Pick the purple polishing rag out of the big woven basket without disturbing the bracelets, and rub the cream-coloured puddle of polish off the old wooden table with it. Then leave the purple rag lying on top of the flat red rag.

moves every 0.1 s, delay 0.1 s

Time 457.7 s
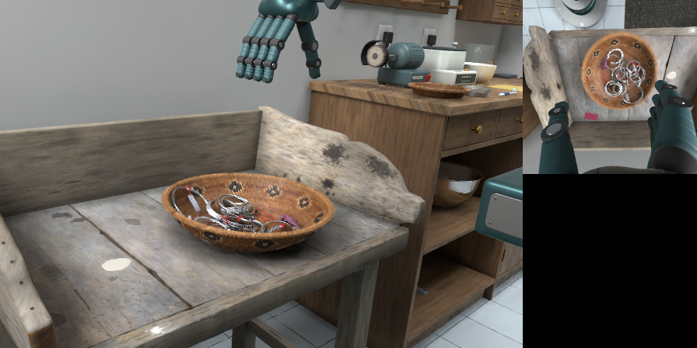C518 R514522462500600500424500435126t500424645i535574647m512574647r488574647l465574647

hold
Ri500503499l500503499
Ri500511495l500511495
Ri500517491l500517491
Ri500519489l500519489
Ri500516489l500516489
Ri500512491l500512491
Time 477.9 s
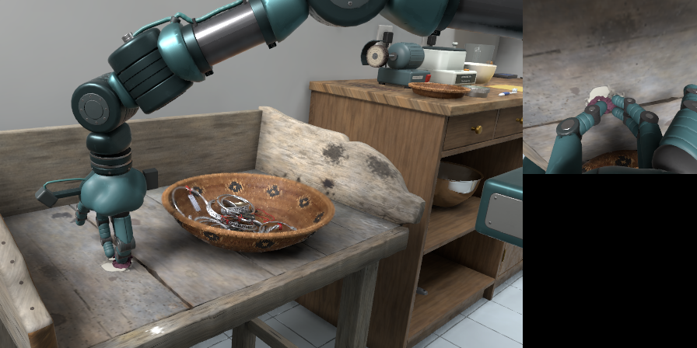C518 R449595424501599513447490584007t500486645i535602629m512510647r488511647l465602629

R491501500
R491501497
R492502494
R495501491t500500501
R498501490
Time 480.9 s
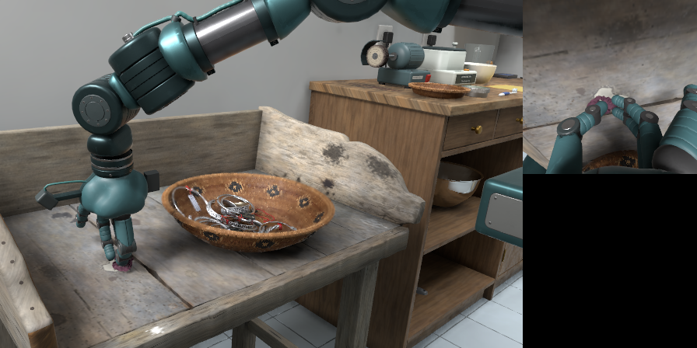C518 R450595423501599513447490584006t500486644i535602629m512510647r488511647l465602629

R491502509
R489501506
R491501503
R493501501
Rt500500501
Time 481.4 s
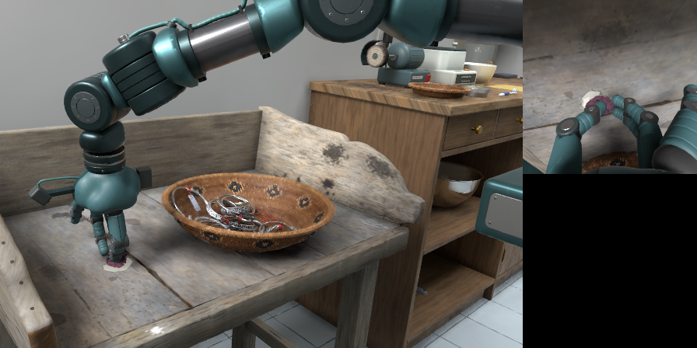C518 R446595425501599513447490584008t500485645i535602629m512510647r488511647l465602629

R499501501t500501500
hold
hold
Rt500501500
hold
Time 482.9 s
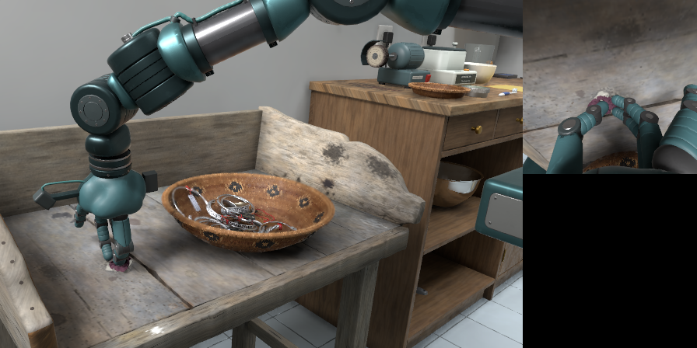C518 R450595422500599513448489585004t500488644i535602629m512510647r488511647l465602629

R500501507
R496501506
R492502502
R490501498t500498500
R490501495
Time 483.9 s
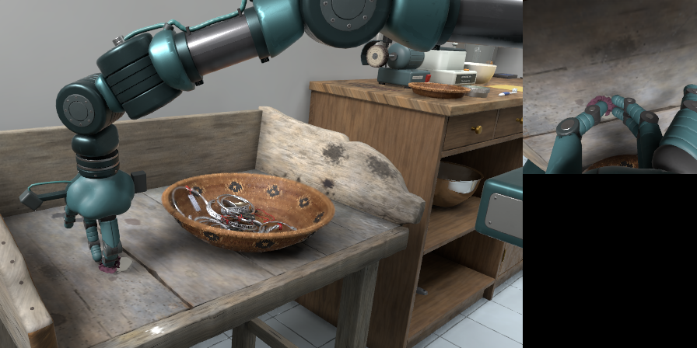C518 R445595420500599513448489585005t500487644i535602629m512510647r488511647l465602629

R507501498
R509501501
R510501505
R509501508
R507501509t500497501
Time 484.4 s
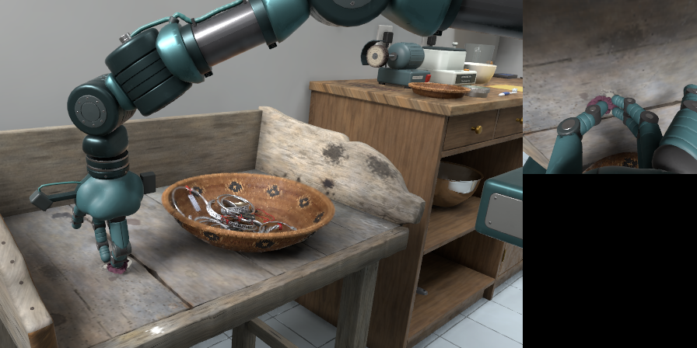C518 R450595421500599512448489585005t500487644i535602629m512510647r488511647l465602629

R503501509
R499501508
R495501506
R492502502
R490501499
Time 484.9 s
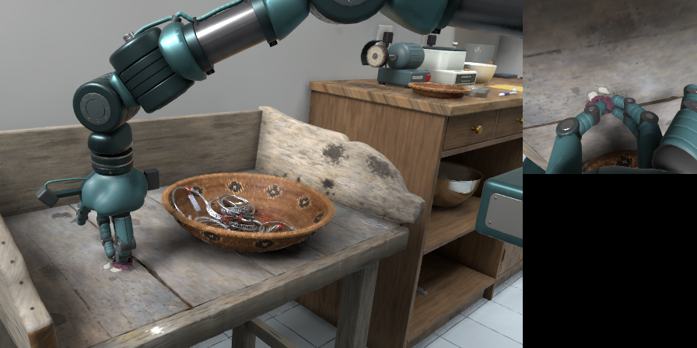C518 R448595424500599512448490585008t500485645i535602629m512510647r488511647l465602629

R490501495t500500501
R491501493
R494501492t500501500
R497501492
R500501492
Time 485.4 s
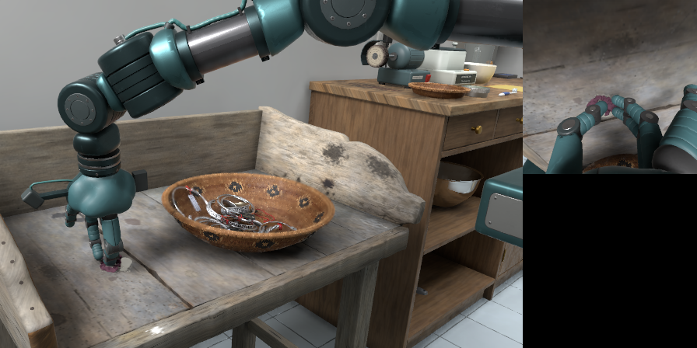C518 R445595421500599513448489585005t500487644i535602629m512510647r488511647l465602629

R504501494
R508500498t500498501
R510501502
R509501505
R508501507
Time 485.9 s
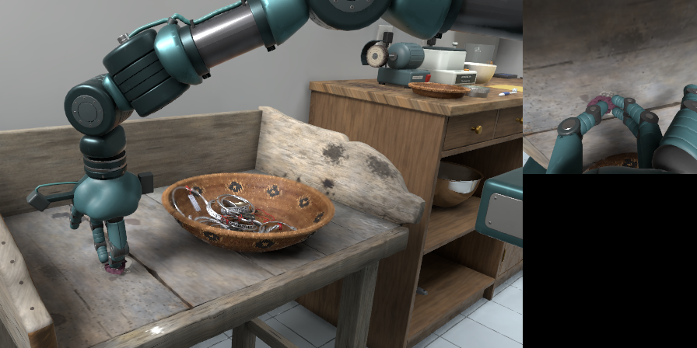C518 R448595420500599513448489585005t500488644i535602629m512510647r488511647l465602629

R506501509t500498501
R503501510
R499501508t500498501
R496502506
R492502502
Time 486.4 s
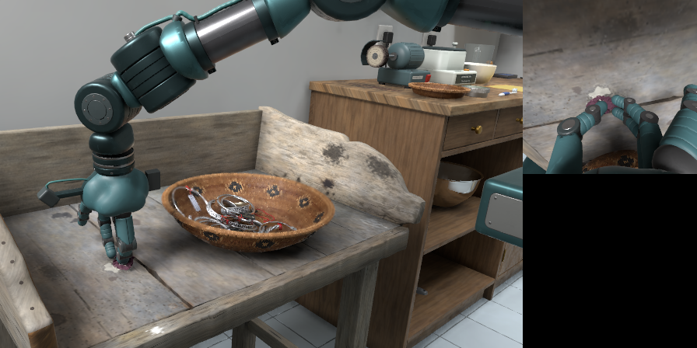C518 R449595424500599512448490585007t500486645i535602629m512510647r488511647l465602629

R490502499t500499500
R490501495
R491501493
R493501492
R497501492t500499500
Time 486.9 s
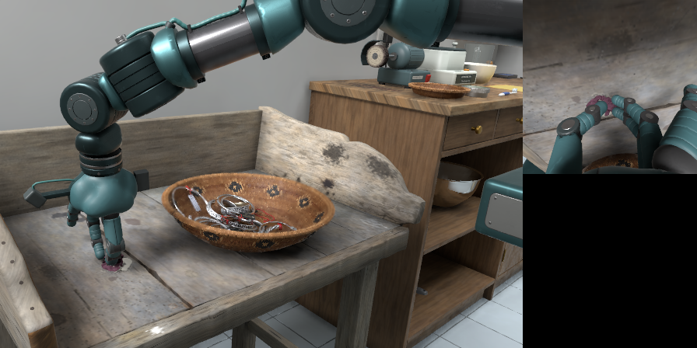C518 R445595421500599513448489585006t500487644i535602629m512510647r488511647l465602629

R501501492
R504501494
R507501498
R509501502
R510501505
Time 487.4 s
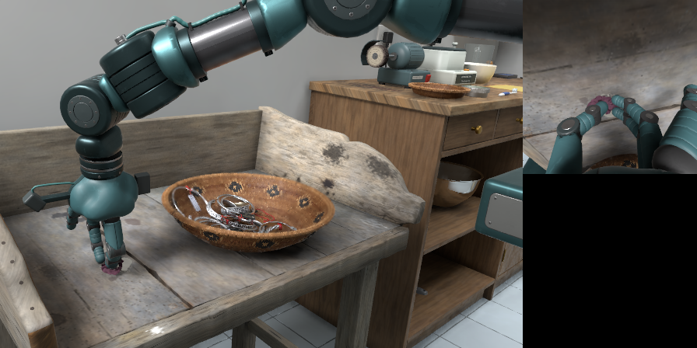C518 R447595419500599513448489585005t500488644i535602629m512510647r488511647l465602629

R509501507t500497501
R507501509
R503501509
R499501508t500498501
R495502506
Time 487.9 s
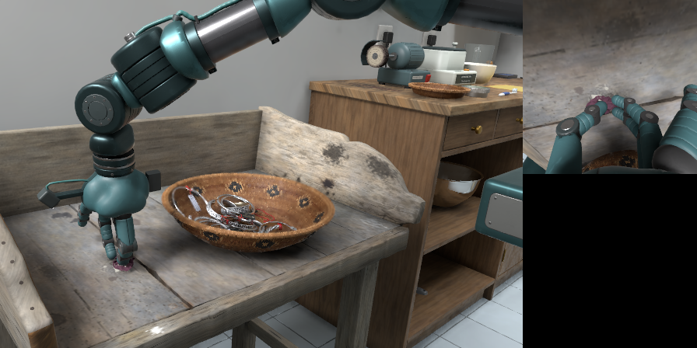C518 R450595423500599512448489585007t500486644i535602629m512510647r488511647l465602629

R492502503t500499501
R490501499t500500501
R490501495
R490501493
R492501493t500500501
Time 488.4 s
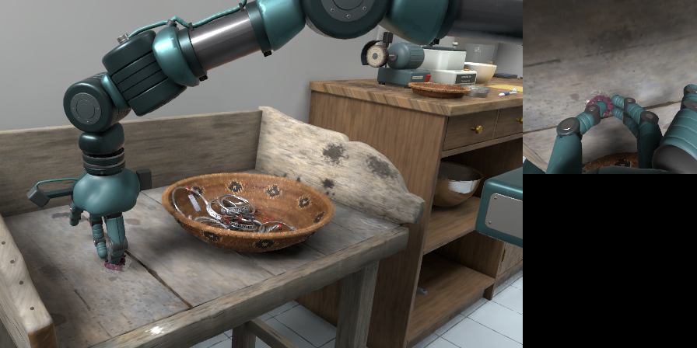C518 R446595422500599512448489585006t500486645i535602629m512510647r488511647l465602629

R496501493
R500501494
R503501496
R506501499
R508501503t500497501
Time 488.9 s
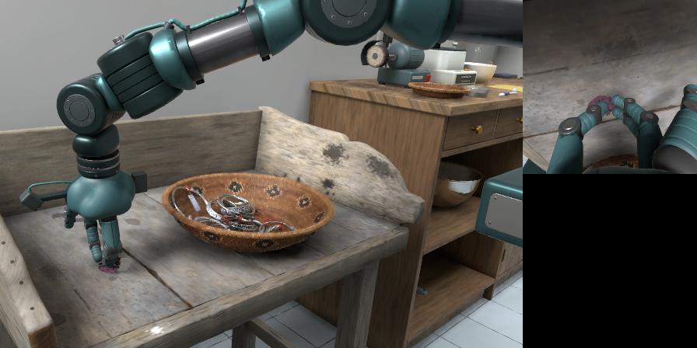C518 R446595420500599513448489585004t500488644i535602629m512510647r488511647l465602629

R509501507
R508501509t500496500
R505501511
R502501511
R497501509
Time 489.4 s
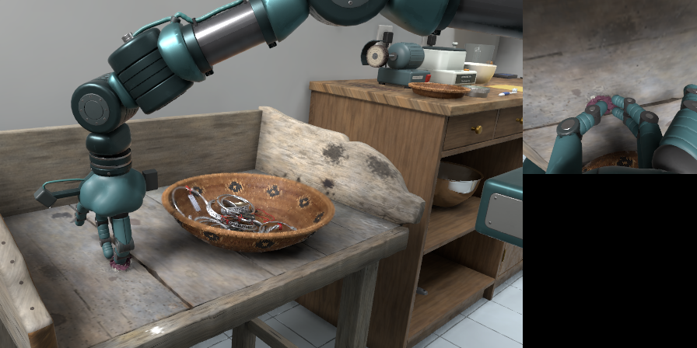C518 R449595424500599512448489585007t500486644i535602629m512510647r488511647l465602629

R491501506
R489501503
R490501501t500500501
R492501500
Rt500501500
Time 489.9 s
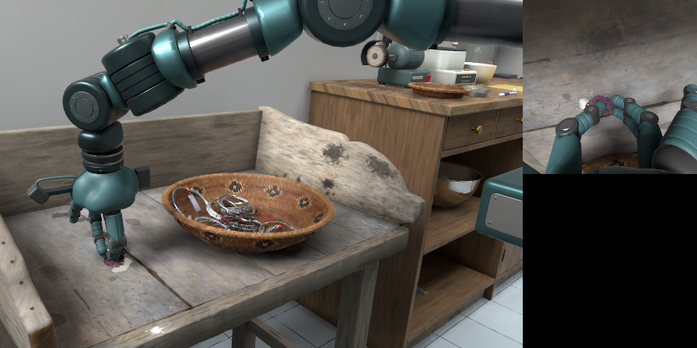C518 R445595426500599512448490585008t500485645i535602629m512510647r488511647l465602629

R498501500t500501500
Rt500501500
hold
Rt500501500
Rt500501500
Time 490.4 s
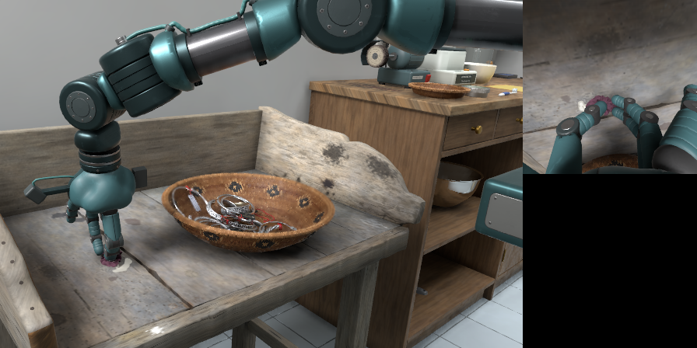C518 R444595426500599512448489585007t500486645i535602629m512510647r488511647l465602629

R501501501t500502500
R504501502500500499500
R508501503
R511501503
R513500502
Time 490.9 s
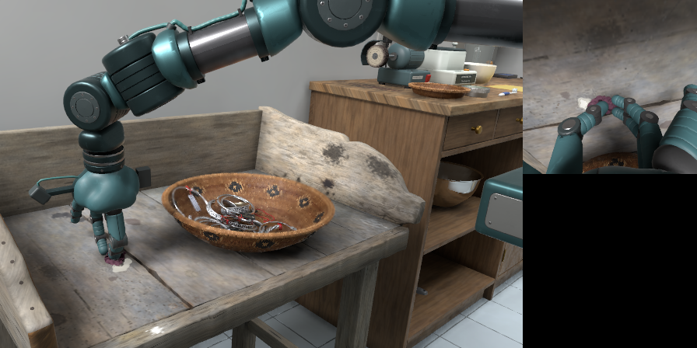C518 R446595427501599512448490585004t500488644i535602629m512510647r488511647l465602629

R514500500t500499501
R512500499t500498501
R508501497t500498501
R505501494t500497501
R504501490
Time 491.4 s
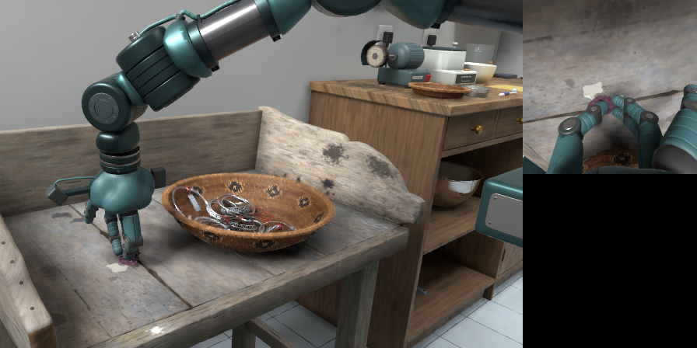C518 R452595426501599512448490585004t500489644i535602629m512511647r488511647l465602629

R502501487
R499500484t500496501
R495501483t500495501
R492501485
R491501490
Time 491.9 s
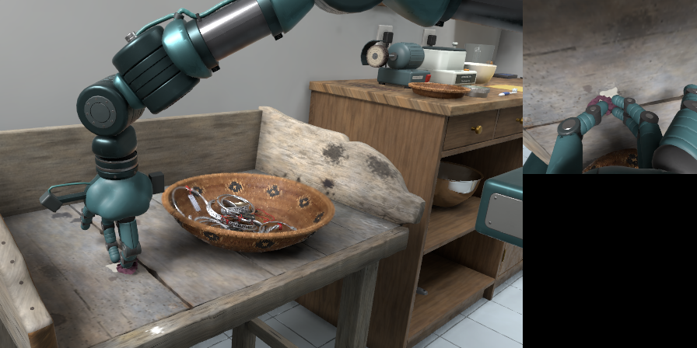C518 R451595419501599513448490585006t500487644i535602629m512510647r488511647l465602629

R493501494
R496501499
R500501502
R503501505
R506501508
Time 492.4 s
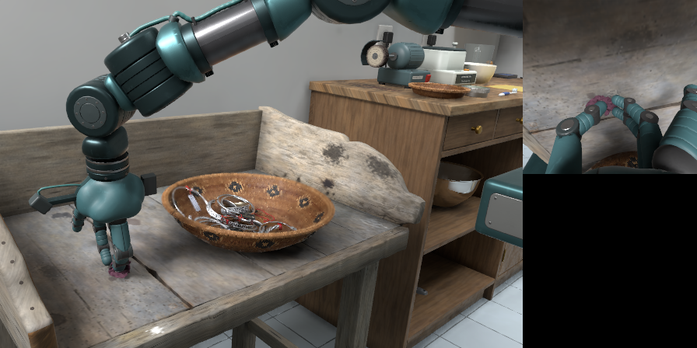C518 R450595418501599512448490585007t500486644i535602629m512510647r488511647l465602629

R506501512
R505501514
R503501515t500499500
R501501514t500500501
R499501512
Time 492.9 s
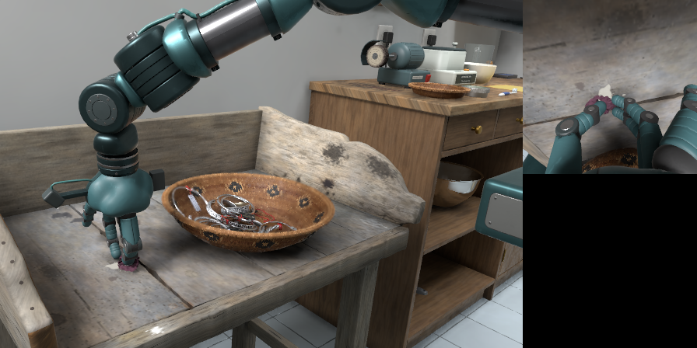C518 R452595424501599512448490585008t500485645i535602629m512510647r488511647l465602629

R498501509t500501500
R500501505t500502500
R502501500
R503501495t500502500
R503501491
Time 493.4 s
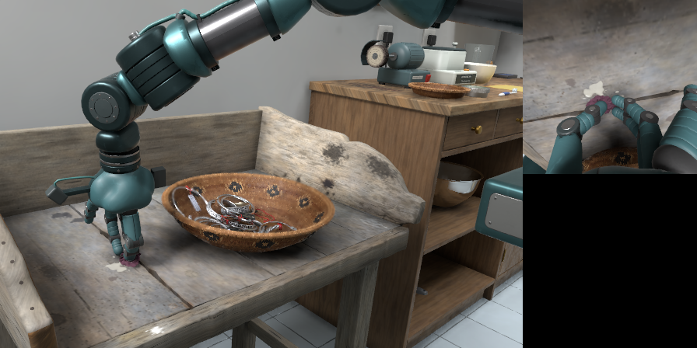C518 R452595426501599512448490585006t500486645i535602629m512511647r488511647l465602629

R502500487
R499500484t500499500
R496500485
R493501487
R491500490
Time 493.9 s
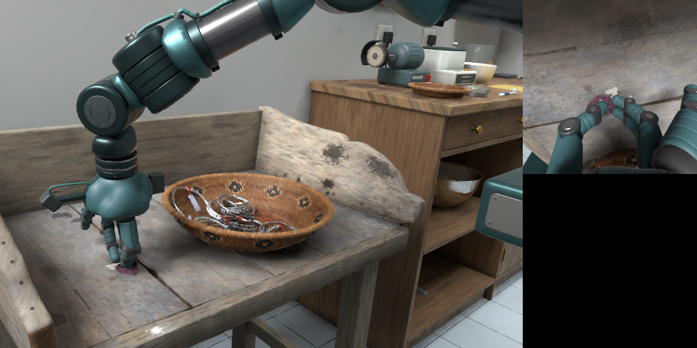C518 R452595419501599513448490585005t500488644i535602629m512511647r488511647l465602629

R492501494t500499500
R496501499
R500501502
R504501505
R507501509
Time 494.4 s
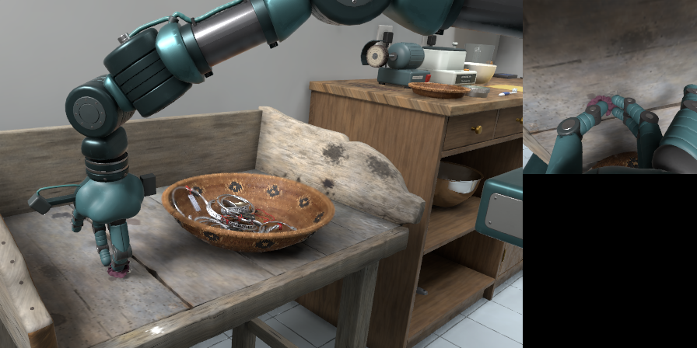C518 R450595418501599512448490585005t500488644i535602629m512511647r488511647l465602629

R507501512
R505501514t500498501
R503501514
R501501514
R499501511
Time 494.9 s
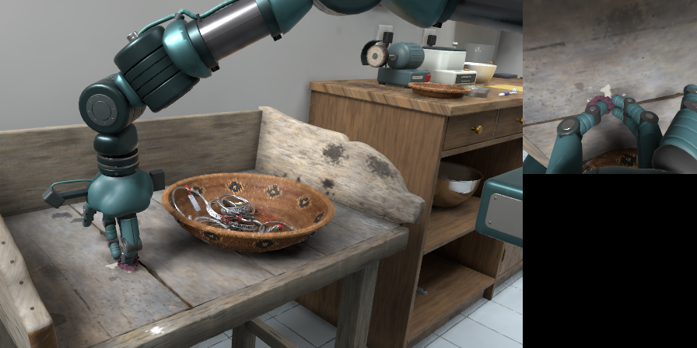C518 R452595424501599512448490585006t500487644i535602629m512511647r488511647l465602629

R498501508
R500501504
R502501501
R503501496
R504501490
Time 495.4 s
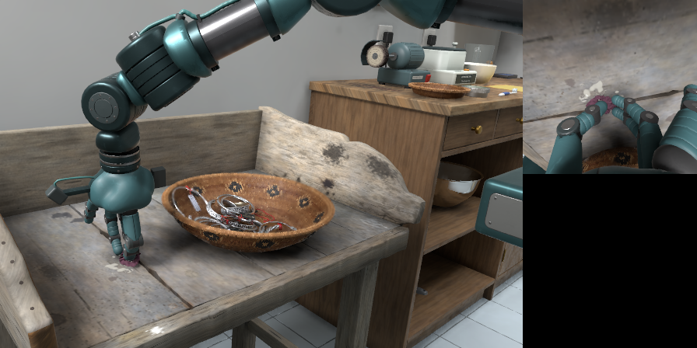C518 R452595426501599512448490585006t500486645i535602629m512511647r488511647l465602629

R502501486t500499500
R499500484
R496500484
R493500486
R491501490
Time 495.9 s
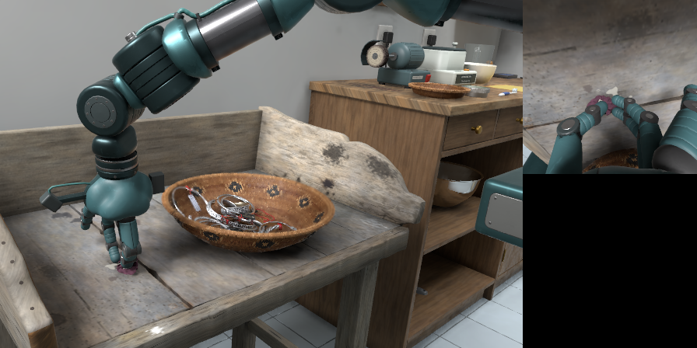C518 R452595419501599513448490585006t500487644i535602629m512511647r488511647l465602629

R492501495
hold
R500501502t500500501
R504501505
R507501509
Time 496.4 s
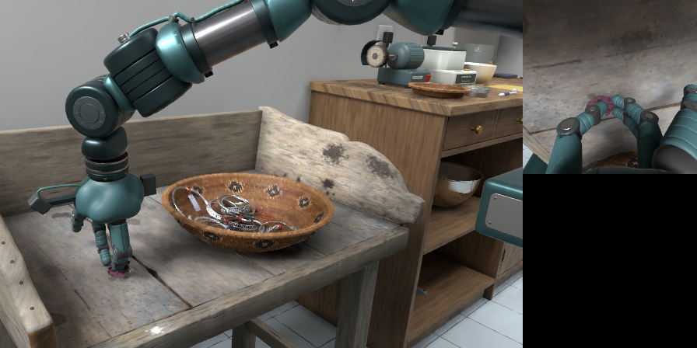C518 R450595418501599512448490585006t500487644i535602629m512511647r488511647l465602629

R507501512
R505501514t500499500
R503501514
R501501514
R499501512
